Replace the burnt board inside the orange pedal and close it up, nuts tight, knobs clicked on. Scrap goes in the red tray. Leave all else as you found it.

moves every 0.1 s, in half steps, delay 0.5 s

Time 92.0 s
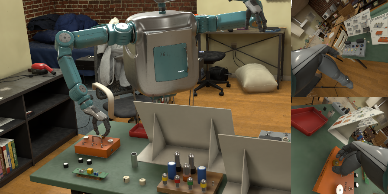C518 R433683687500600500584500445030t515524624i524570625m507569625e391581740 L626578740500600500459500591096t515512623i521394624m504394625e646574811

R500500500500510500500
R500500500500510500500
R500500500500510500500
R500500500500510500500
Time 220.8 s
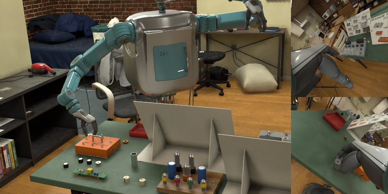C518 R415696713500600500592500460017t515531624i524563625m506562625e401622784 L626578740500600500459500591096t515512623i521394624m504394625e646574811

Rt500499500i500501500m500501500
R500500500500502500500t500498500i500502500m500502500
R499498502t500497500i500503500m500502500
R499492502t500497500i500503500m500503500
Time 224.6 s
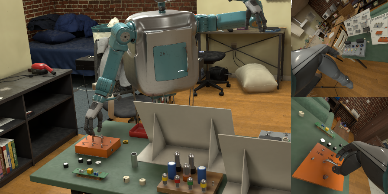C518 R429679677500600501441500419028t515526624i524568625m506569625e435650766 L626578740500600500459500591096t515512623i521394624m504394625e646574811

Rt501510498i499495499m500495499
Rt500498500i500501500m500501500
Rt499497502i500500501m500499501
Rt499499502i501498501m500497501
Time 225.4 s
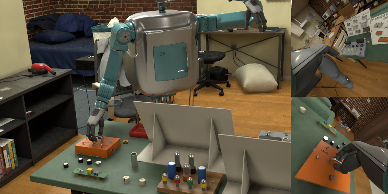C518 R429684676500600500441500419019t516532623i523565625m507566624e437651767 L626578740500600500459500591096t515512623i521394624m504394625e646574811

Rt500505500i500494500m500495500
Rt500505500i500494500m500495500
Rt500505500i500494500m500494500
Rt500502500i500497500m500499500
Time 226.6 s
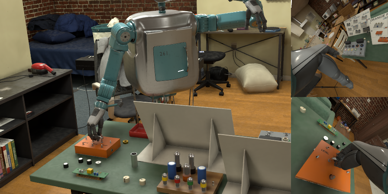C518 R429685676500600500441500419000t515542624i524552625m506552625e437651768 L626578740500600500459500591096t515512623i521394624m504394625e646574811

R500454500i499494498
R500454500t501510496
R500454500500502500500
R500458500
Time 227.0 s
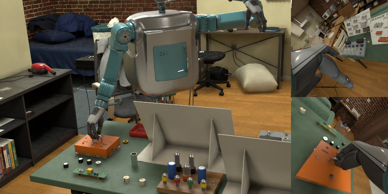C518 R429682676500600500441500419000t515543624i523552625m506552625e436651767 L626578740500600500459500591096t515512623i521394624m504394625e646574811

R500464500e488494484
R500480500
R500492500
hold
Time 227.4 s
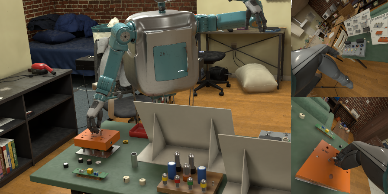C518 R429673676500600500441500419000t515543623i524552625m507552625e435650764 L626578740500600500459500591096t515512623i521394624m504394625e646574811

hold
hold
hold
hold
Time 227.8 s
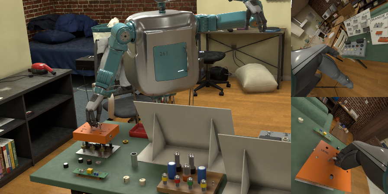C518 R429667676500600500440500420000t515543623i524552625m507552625e434649761 L626578740500600500459500591096t515512623i521394624m504394625e646574811

R504498518500482500500
R509498537500460500500
R514496558500440500500
R518496571500424500500
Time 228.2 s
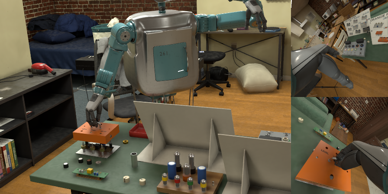C518 R429667676500600500440500420000t515543623i524552625m507552625e434649761 L626578740500600500459500591096t515512623i521394624m504394625e646574811

R521498579500416500500t502510497
R522498580501414498500t502510496
R522498580501414498500i498494497
R520498581499414497500t502511496m499495498
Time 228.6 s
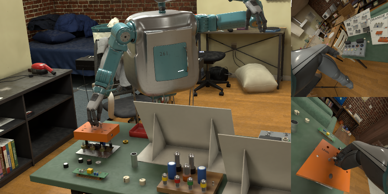C518 R431667681500600500457500410000t515543623i524552625m507552624e428647772 L626578740500600500459500591096t515512623i521394624m504394625e646574811

R520498581499412497500
R520498581501414498500i499494498e467442532
R519500579501416498500e487470520
R520504572501422498500e504496514
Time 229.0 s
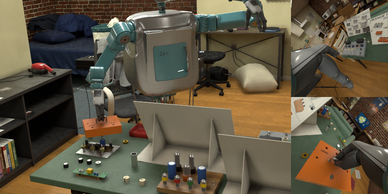C518 R435667698499600501517501402000t515543624i524552625m507552625e414634792 L626578740500600500459500591096t515512623i521394624m504394625e646574812

R514522553501442498500e511508506
R508542532503466499500
R504556514502484501500
R501558503
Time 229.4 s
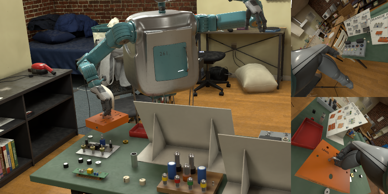C518 R439667713499600500567500426000t515544624i524552625m506551625e407622799 L626578740500600500459500591096t515512623i521394624m504394625e646574811

R500552500
R499544502
R501530503
R502518501
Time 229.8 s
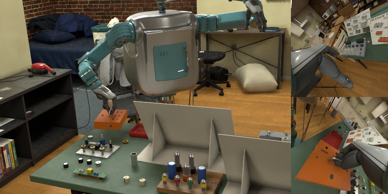C518 R442672725500600500592500461000t515544624i524551625m506551625e408622801 L626578740500600500459500591096t515512623i521394624m504394625e646574811

R501508498
hold
R500498500
hold
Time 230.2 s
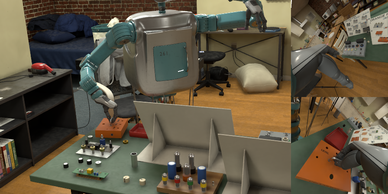C518 R442685725500600500593500463000t515544624i524551625m506551625e411626801 L626578740500600500459500591096t515512623i521394624m504394625e646574811

R500500500t501508497i498496498m500497498
Rt500503499i499499499m500499499
R500500500500498500500t500499500i500501500m500501500
Rt500495500i500504500m500505500
R500500500501502498500t500489500i500510500m500510500
R500500500501502498500t500485500i500514500m500514500
R500500500500498500500t500488501m500511501
R500498500
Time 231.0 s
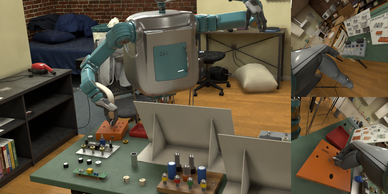C518 R442686725500600500593500463000t515543624i524552625m506552625e411626800 L626578740500600500459500591096t515512623i521394624m504394625e646574811

R500496500500502500500
R500490500
R500482500
R500468500
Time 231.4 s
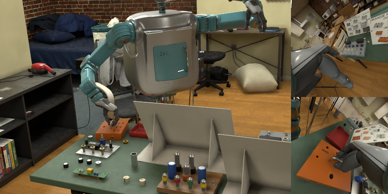C518 R442686725500600500593500463017t515531624i524563625m506563625e411626800 L626578740500600500459500591096t515512623i521394624m504394625e646574811

R496456498500504500500
R485458481500524500500
R470468459500548500500
R456482439500570500500e527530501
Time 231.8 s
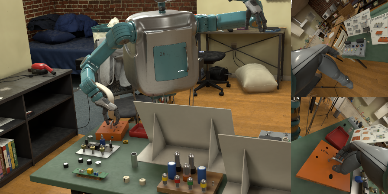C518 R442685725500600500593500463025t515527625i524567625m506567625e411625800 L626578740500600500459500591096t515512623i521394624m504394625e646574811

R447494430500584500500e538544493
R444500424500590500500e544550483
R442500423499590502500e547556469
R442500423499592502500e551562453
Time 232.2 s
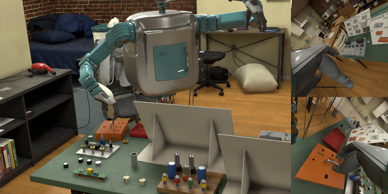C518 R441677724500600500590500456025t515527625i524567625m506567625e410624801 L626578740500600500459500591096t515512623i521394624m504394625e646574811

R444502424499592502500e555562437
R450500429499584502500e554556427
R455500437499574502500
R466500454499556502500
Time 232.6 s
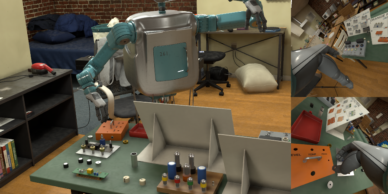C518 R428675707501600501543500410025t515527625i524567625m506567625e419635797 L626578740500600500459500591096t515512623i521394624m504394625e646574811

R478500470501536503500
R490502485501518503500
hold
hold
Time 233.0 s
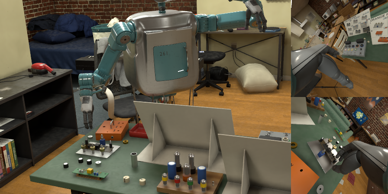C518 R417675692501600500481500402025t515527625i524567625m506567625e429647782 L626578740500600500459500591096t515512623i521394624m504394625e646574811

hold
hold
hold
hold
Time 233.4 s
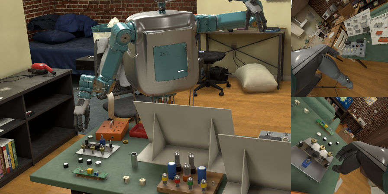C518 R413675686500600500458500409025t515527625i524567625m506567625e433649776 L626578740500600500459500591096t515512623i521394624m504394625e646574811

R504516497t500501500i500499500m500499500
R508534498
R511546497e503498511
R511548497e491494513
R506542497e493496510
R504532497
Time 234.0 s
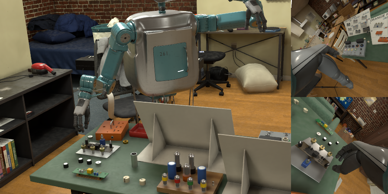C518 R413675686500600500459500409025t515527625i524567625m506567625e433649776 L626578740500600500459500591096t515512623i521394624m504394625e646574811

R503526499
R502522501
R499514502
hold
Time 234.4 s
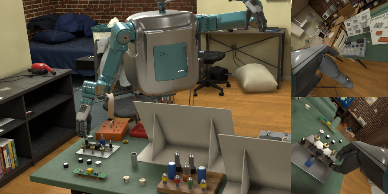C518 R415685685500600500459500409023t515528625i524566625m506566625e433649779 L626578740500600500459500591096t515512623i521394624m504394625e646574811

hold
hold
Rt500506500i500496500m500495500
hold
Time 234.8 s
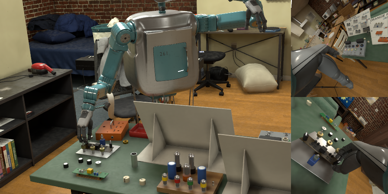C518 R415690685500600500459500409023t515528625i524566625m506566625e434649779 L626578740500600500459500591096t515512623i521394624m504394625e646574811

Ri500496500m500495500
Rt500505500i500496501m500495500
Rt500505500i500496500m500495500
Rt500505500i500495500m500494500
Ri500494500m500499500
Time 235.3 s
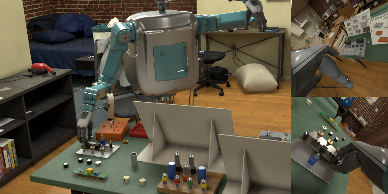C518 R415691685500600500459500409016t515532625i524563625m506562626e434649779 L626578740500600500459500591096t515512623i521394624m504394625e646574811

Rt499500499i500495500
Rt499503499i499499499m500498499
Rt500507498i499498499m500495498
Rt501510498i499498499m500494498
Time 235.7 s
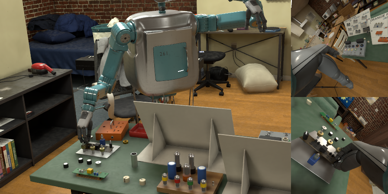C518 R415691685500600500459500409007t516536625i524559625m506557626e434649779 L626578740500600500459500591096t515512623i521394624m504394625e646574811

hold
R500496500
R501488498i499496498
R501474498
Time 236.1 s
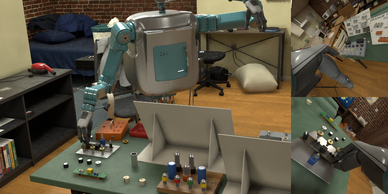C518 R415691685500600500459500409005t515537625i524557625m506557626e434649779 L626578740500600500459500591096t515512623i521394624m504394625e646574811

R500458500
R500452500t501509497
R500456500
R500470500
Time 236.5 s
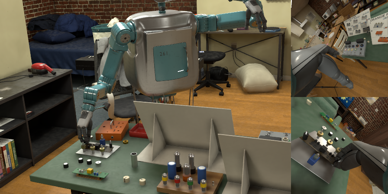C518 R415690685500600500459500409004t516538625i524557626m507556626e434649779 L626578740500600500459500591096t515512623i521394624m504394625e646574811

R500486500t500509497
hold
hold
hold
